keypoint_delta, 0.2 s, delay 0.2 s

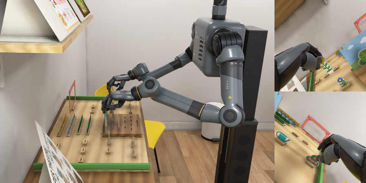R -128 619 1857, -40 91 -6, -90 -41 -13, 21, tips 17 36 124, 26 73 125, 6 73 125, -12 33 67. L -108 527 1306, -47 88 1, 88 47 -3, 0, tips 22 -58 113, 25 -69 125, 6 -65 128, -12 -33 68. Base. Camera 704, 1 31 95, 100 -3 0

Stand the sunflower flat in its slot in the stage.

R500500500496498500504502501t500501500i500501500m500500500r500500500 L559500575t504482485i499513497m500510497r500500500
